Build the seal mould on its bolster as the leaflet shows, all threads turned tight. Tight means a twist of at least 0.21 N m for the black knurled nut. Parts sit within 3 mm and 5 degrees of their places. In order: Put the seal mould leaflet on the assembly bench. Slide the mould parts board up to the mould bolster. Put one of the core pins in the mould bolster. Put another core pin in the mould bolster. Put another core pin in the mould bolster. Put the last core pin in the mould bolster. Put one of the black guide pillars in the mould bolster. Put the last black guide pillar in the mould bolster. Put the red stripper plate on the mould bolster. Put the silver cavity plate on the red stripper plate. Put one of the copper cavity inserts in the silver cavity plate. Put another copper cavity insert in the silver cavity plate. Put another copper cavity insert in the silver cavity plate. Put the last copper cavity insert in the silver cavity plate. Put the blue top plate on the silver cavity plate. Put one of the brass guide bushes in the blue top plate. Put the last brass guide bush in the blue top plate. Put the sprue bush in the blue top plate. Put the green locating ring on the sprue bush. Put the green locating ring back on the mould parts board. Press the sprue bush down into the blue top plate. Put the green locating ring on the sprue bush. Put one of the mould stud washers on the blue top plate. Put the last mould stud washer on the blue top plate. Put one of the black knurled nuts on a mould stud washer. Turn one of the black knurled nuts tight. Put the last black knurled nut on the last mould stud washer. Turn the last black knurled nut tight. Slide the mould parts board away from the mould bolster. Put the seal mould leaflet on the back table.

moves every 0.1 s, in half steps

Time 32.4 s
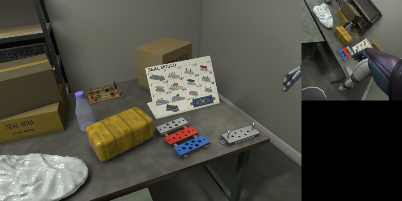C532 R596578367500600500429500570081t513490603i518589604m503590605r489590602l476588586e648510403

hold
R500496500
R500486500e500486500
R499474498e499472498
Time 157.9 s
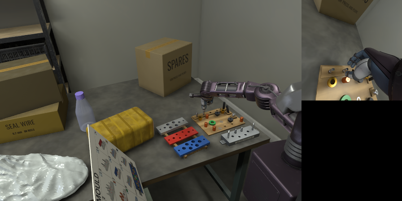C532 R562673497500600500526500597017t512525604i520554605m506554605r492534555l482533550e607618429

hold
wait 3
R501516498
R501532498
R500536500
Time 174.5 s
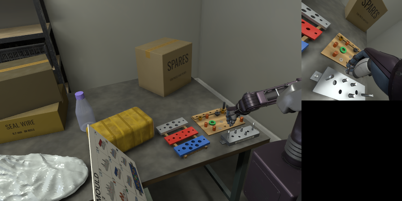C532 R588669453500600501477499597002t512531605i520546606m505545605r492536549l482534544e658605419

R546522444500476500500e567522463
R532534462501486498500
R515536480498494499500
R504528493498498499500
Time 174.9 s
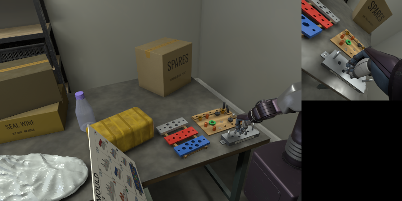C532 R595674445500600501466499594002t512531605i520546606m505545605r492536549l482534544e668610414

R499514497
hold
hold
hold
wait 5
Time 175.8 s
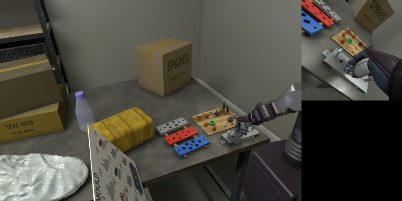C532 R595676445500600500466500594002t512531605i520546606m505545605r492536549l482534544e667611414

R498500499503500499500
R498502499504500499500
R498502499505500497500
R498502499505500497500
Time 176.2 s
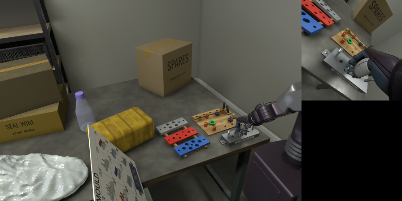C532 R595677445501600503466497594002t512531605i520546606m505545605r492536549l482534544e667611414

R499502497
R499504497503500499500
R500506500
R498508499
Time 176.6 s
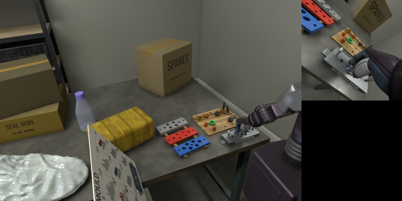C532 R595678445501600504466496594002t512531605i520546606m505545605r492536549l482534544e667612415

hold
hold
hold
R498504499
R498508499
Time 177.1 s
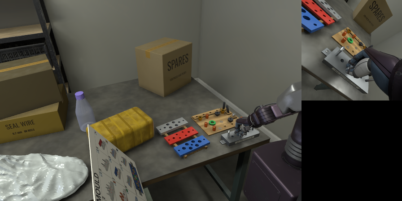C532 R595678445501600505466496594002t512531605i520546606m505545605r492536549l482534544e666613415

R498508499
R499508497502500501500
hold
hold
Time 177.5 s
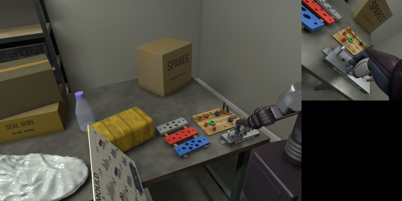C532 R595680445501600505466495594001t512531604i520546606m505545605r492536549l482534544e666614416

R500502500
hold
hold
Rt501504499i499497499m500498499
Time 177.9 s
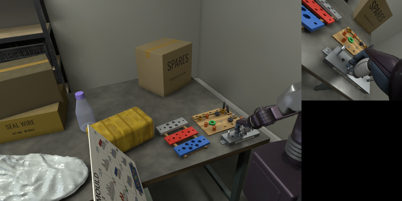C532 R595680445501600505466495594001t512531605i520546606m505545605r492536549l482534544e667614416

Rt499500500i500499500m500499500
Rt500498500i500502500m500502500
Rt500495500i500504500m500505500
Rt500493500i500507499m500508499r500500501l500500501
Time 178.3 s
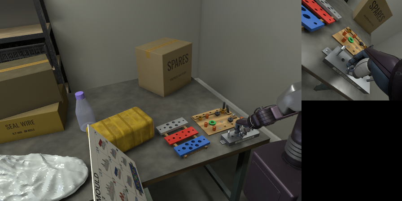C532 R595680445501600505466495594005t512530604i521548606m505547606r492536549l482534544e667614416

Rt500493500i500506499m500508499r500500503
R499500497t500493500i499503500m500504500r500498505l501498503
Rl501498503
R498494499
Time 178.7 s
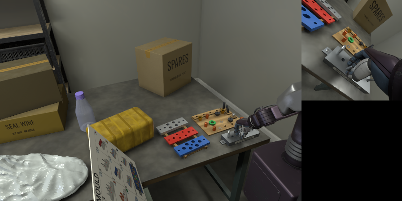C532 R595680445501600505466496594017t512524604i520554605m505553605r492534553l482533547e667614416

R498480499t500502501i500499500r500500502
R498468499l500500501
R497464501498500499500t500503500l500500501
R496474505496500501500m500499500l500500501
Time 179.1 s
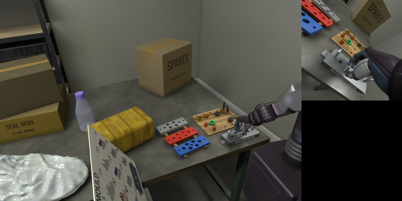C532 R595675445501600505466496594016t512525605i520553606m505553605r492534555l482532549e667611414

R494488513493500502500l500500501
R493498515493500502500t500501500e493490502
R494504511
R497508503
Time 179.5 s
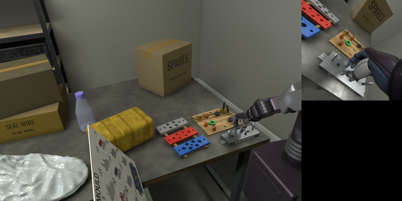C532 R594674448500600500466500594014t512526605i520553606m505552605r492534555l482532549e666609415

R498510499
R498506499500500500500
hold
hold
R498498499t501499500
